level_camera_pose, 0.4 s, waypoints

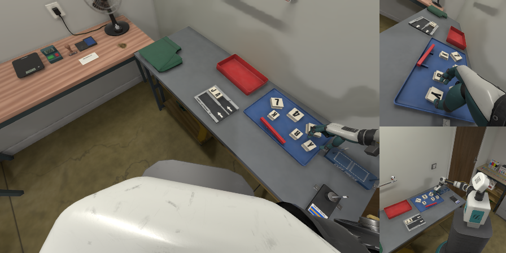R 576 617 231, -16 98 -8, -46 0 89, 48, tips 15 16 125, 23 78 125, 6 78 125, -10 40 66, -21 39 60. Base. Head 10 62. Camera 683, -1 89 45, 100 1 0
R644654308484598492454500589048t500500500i500500500m500500500r500500500l500500500 B500500500 E500500

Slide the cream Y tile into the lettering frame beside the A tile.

R645665307484598492455500590048t499499500
